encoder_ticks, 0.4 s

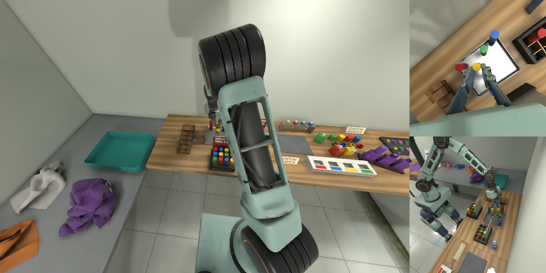R joints -35 38 -21 98 1 32 40, 599 136 104, 29 -12 -95, -37 -93 0, 21. Torso joints 397. Base. Camera -3 144 680, 65 7 -76, 11 -99 0
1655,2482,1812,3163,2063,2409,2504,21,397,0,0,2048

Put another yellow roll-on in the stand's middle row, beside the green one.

1639,2404,1776,3209,2048,2448,2530,15,397,0,0,2048
